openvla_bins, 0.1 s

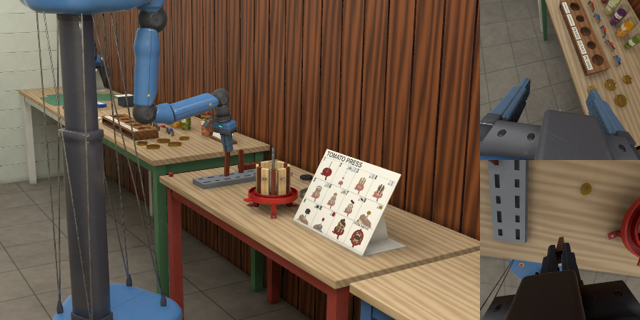R -49 -50 3056, 13 91 39, 73 18 -66, 11. L -718 -416 3572, -4 56 83, 100 -2 6, 94. Base. Camera 1673, 0 -97 -25

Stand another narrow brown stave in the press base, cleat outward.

140 130 109 128 122 127 0 128 128 128 128 128 128 255 128 128 128
